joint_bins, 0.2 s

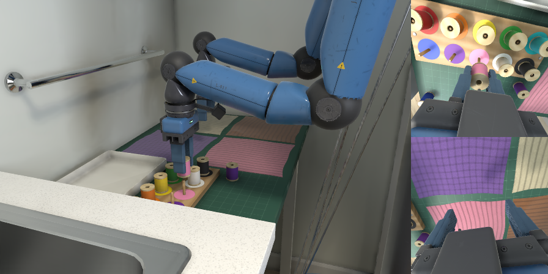R joints 1 9 98 0 -106 -1, 487 -226 112, 0 0 -100, 0 -100 0, 94. L joints -10 2 103 0 -105 5, 440 149 96, 0 0 -100, -9 -100 0, 31. Torso joints 751. Base. Camera 180 846 437, 26 -90 -35, -96 -27 -3

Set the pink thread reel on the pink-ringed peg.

128 128 128 128 128 128 255 129 128 125 128 131 127 74 128 128 128 128
